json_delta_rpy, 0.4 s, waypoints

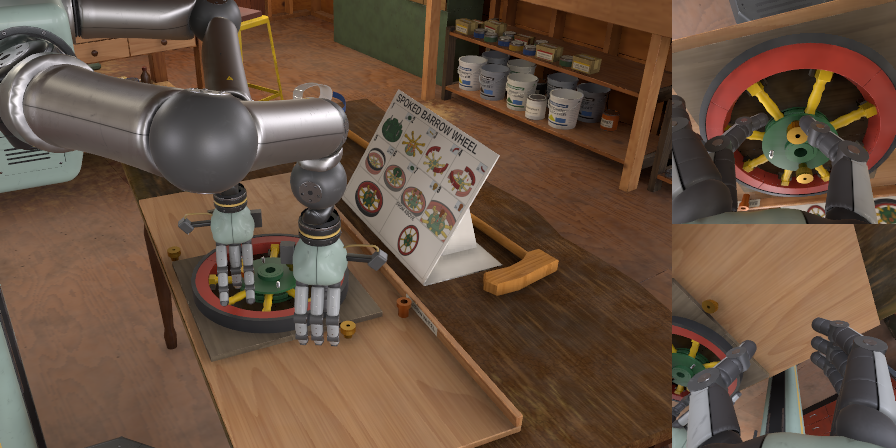R 404 -363 929, 1 0 -100, -49 -87 0, 64, tips 0 -42 145, 23 40 146, 0 40 146, -23 40 147. L 354 -58 839, 0 1 -100, 27 96 1, 36, tips 0 27 145, 23 -103 129, 0 -26 146, -23 -101 131. Base. Camera 84 -1168 1587, 34 80 -49, 92 -40 0

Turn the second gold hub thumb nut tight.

{"right": {"position": {"x": 3.8, "y": -0.3, "z": -1.7}, "rotation": {"roll": 0.0, "pitch": 0.2, "yaw": 0.0}, "thumb": {"thumb_x": 0.0, "thumb_y": -0.6, "thumb_z": -0.1}, "index": {"index_x": 0.0, "index_y": -0.4, "index_z": 0.0}, "middle": {"middle_x": 0.0, "middle_y": -0.4, "middle_z": -0.1}, "ring": {"ring_x": 0.0, "ring_y": -0.1, "ring_z": 0.1}}, "left": {"position": {"x": 25.4, "y": 11.9, "z": -1.0}, "rotation": {"roll": -0.2, "pitch": 0.6, "yaw": -0.1}, "grip": 0.27, "thumb": {"thumb_x": 0.0, "thumb_y": -2.3, "thumb_z": 0.0}, "index": {"index_x": 0.0, "index_y": -0.5, "index_z": -0.5}, "middle": {"middle_x": 0.0, "middle_y": 0.1, "middle_z": -0.4}, "ring": {"ring_x": 0.0, "ring_y": -2.0, "ring_z": -2.0}}, "base": {"forward": -0.3, "left": 0.0, "turn_left": 0.0}}
